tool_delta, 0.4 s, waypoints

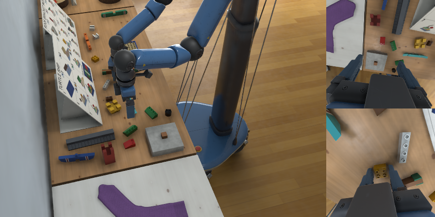R -201 1238 1378, 0 100 0, -99 0 14, 42. L -117 996 952, 0 100 0, -26 0 96, 94. Base. Camera 1258, 1 73 69, 100 -2 0

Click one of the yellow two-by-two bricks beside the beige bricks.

R500500500500500500458 L500500500 B500500500
